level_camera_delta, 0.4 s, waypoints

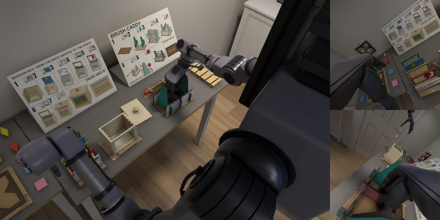R 94 921 844, -5 100 -6, -71 -8 -70, 17, tips 15 30 124, 22 63 125, 5 62 125, -12 42 58, -28 39 53. L -343 738 347, 0 100 0, 78 0 -63, 96, tips 15 12 123, 26 -105 124, 5 -106 125, -16 -106 122, -40 -102 103. Base. Camera 1828, 4 79 61, 100 -5 0

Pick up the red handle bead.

R501382499500500500514t500493501i501506500m500507500r500498506l500498506 L500500500500500500500 B500500500
